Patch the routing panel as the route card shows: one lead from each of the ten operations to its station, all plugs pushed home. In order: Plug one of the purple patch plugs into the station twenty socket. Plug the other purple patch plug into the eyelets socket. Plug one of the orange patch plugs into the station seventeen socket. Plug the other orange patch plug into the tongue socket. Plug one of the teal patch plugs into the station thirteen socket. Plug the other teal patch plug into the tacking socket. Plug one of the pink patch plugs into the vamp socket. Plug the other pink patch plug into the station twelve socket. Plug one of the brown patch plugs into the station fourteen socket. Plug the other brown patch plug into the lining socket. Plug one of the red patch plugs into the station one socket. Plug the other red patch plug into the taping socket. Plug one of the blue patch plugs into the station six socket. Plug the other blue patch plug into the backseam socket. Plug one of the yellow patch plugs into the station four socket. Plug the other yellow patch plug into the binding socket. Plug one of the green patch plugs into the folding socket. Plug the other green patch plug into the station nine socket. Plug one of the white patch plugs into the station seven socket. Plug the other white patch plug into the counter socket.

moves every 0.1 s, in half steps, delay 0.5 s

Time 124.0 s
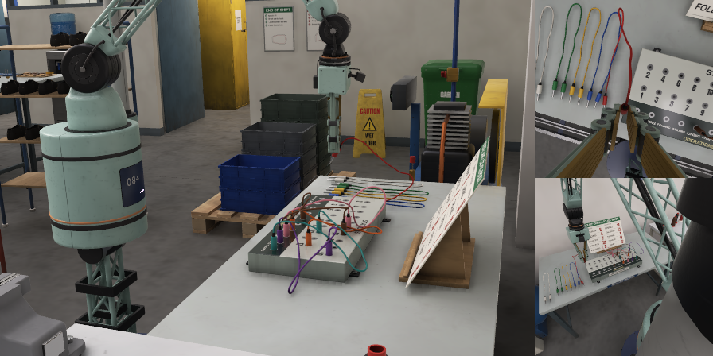C515 R546605725502600507477508403014e479422723

R497560486483506476500
R496564494481504476500
R490558505482502480500
R491548507485502488500
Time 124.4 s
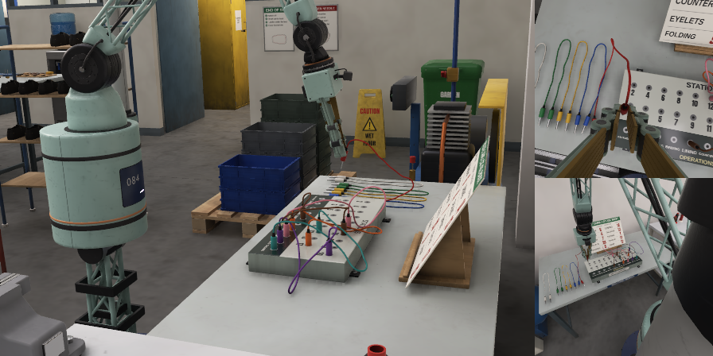C515 R550608716529596499469508405014e477420722

R495538507491502495500
R499526504
R499512502497500501500
hold
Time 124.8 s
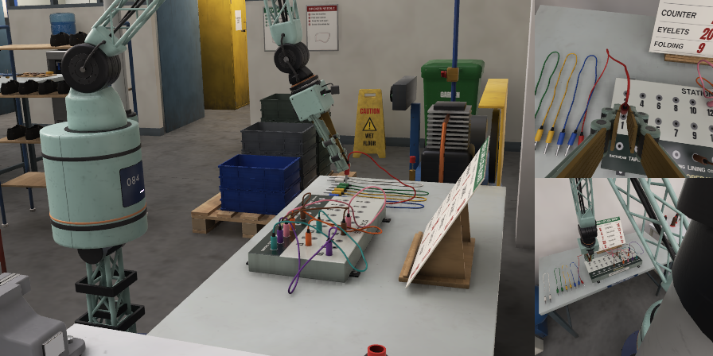C515 R550618714543590489467505406014e485427725

hold
hold
R500512500
R501524503
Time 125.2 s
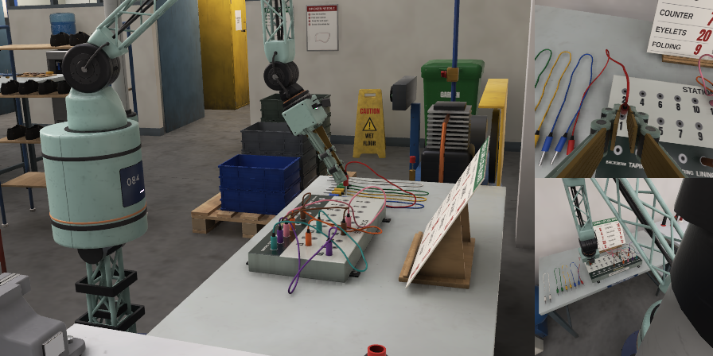C515 R549626715548586483466500406014e493436730

R502530501501500498500
R500526500
R500520500
R499520502
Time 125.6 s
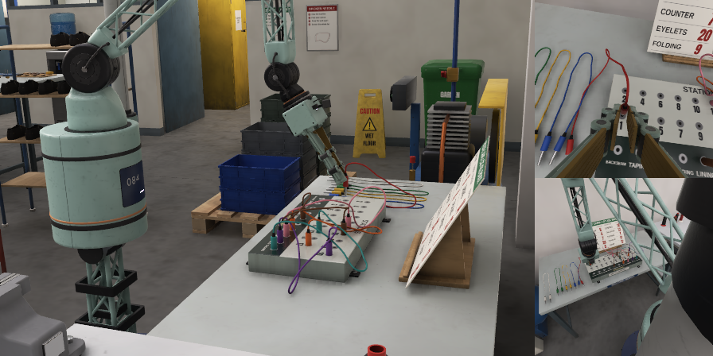C515 R548626715547586482466499406014e494437730

R500522500
R500526500
R499524502
R499528502
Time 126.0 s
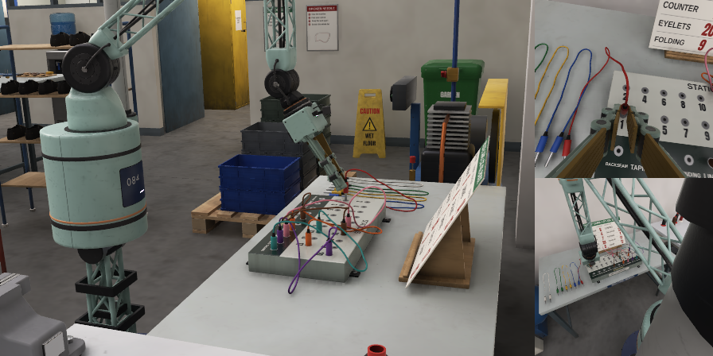C515 R549632715548586482466500406014e498442730

R500524500
R500514500
R500506500
R500500500
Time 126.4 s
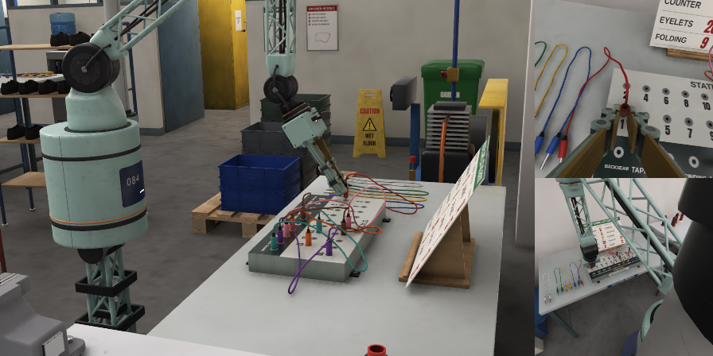C515 R549634715549585482466500406014e500445731

hold
hold
R499500502500500500510
R499500502500500500507
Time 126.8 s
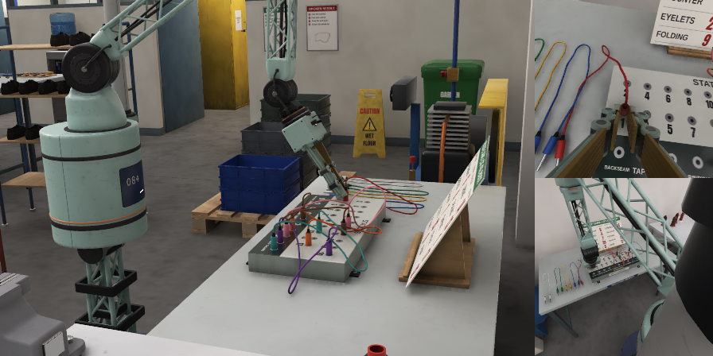C515 R549637715549585482466500406014e502448731

hold
hold
hold
hold
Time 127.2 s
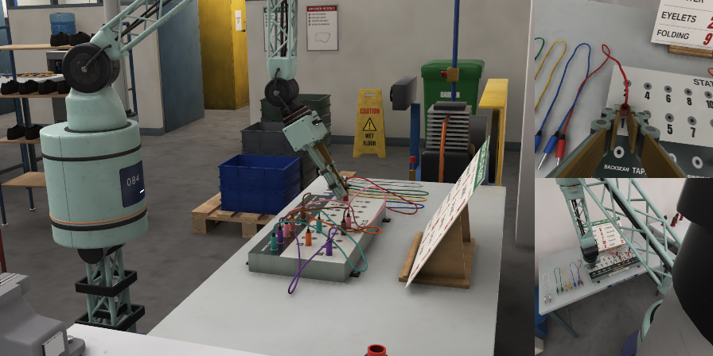C515 R549637715548586482466500406014e501447730

R496488500501500503500
R488468504504500506500
R485450505511504511500
R490440503518506520500
R496434499522508526500
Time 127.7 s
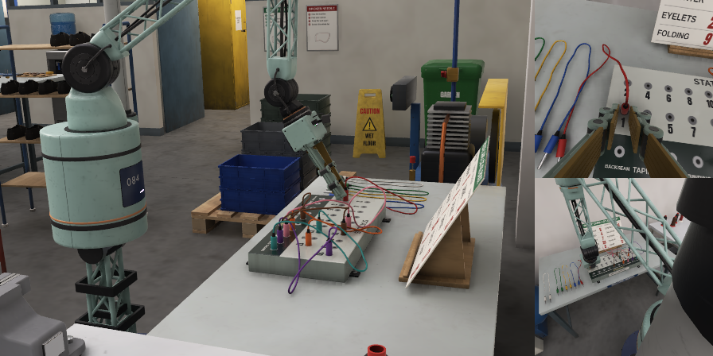C515 R548637716548586482466500406021e502447731

R499428497523508528500
R503430508522504528500
R505434519521500529500
R507448537519498533529
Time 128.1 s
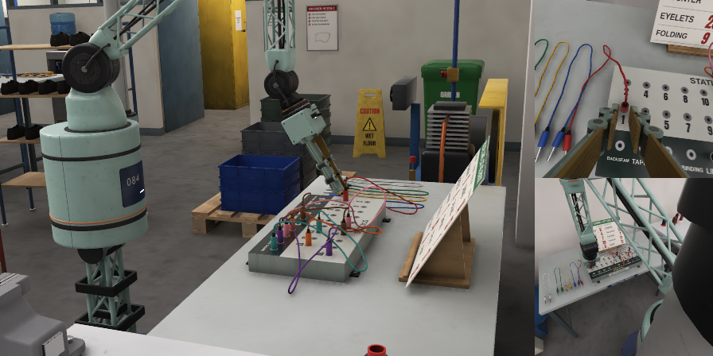C515 R546631716545588485465502406021e496439729

R508468552517494534500
R506494562516492536500
R503508563515490538500
R504518562514490537500
